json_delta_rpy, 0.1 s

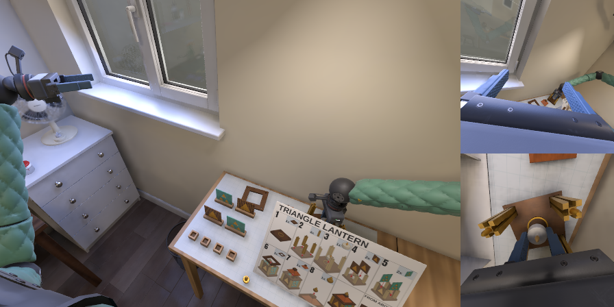R 708 -205 60, 0 0 -100, 98 22 0, 36. L 586 607 608, 70 -71 -7, -69 -70 19, 110. Base. Camera 142 28 867, 70 23 -67, 31 -95 0

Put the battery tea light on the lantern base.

{"right": {"position": {"x": -0.7, "y": 0.7, "z": -2.0}, "grip": 0.30}, "left": {"position": {"x": 0.0, "y": 0.6, "z": -0.3}}}
